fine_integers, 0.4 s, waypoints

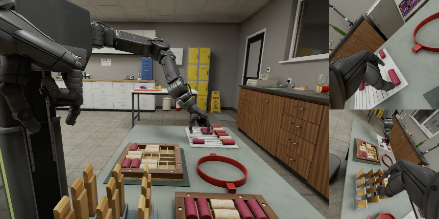R 452 -300 242, 0 0 -100, 34 94 0, 15, tips 12 20 104, 13 60 105, 5 36 62, -9 34 55, -18 32 50. L 564 244 66, 0 -1 -100, -95 -32 0, 36, tips 13 -6 105, 12 -73 106, 5 -36 62, -8 -34 56, -18 -33 50. Base. Camera 652 -443 301, -33 92 -21, 94 34 2
45237,-30042,24213,-5482,-30923,-72,1550,1228,1980,10396,1282,5981,10498,550,3599,6206,-858,3413,5492,-1812,3245,4975,56362,24380,6585,25472,-18312,55,3600,1276,-608,10462,1220,-7307,10562,494,-3629,6249,-845,-3382,5567,-1804,-3297,5012,0,0,0

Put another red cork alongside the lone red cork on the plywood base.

45197,-30013,24250,-5482,-30925,-69,1543,1253,2028,10401,1279,5968,10495,548,3606,6224,-861,3415,5502,-1749,3252,4925,56318,24619,3237,25554,-18200,52,3597,1276,-808,10462,1320,-7207,10562,484,-3633,6232,-850,-3380,5570,-1781,-3307,5015,-20,-5,0
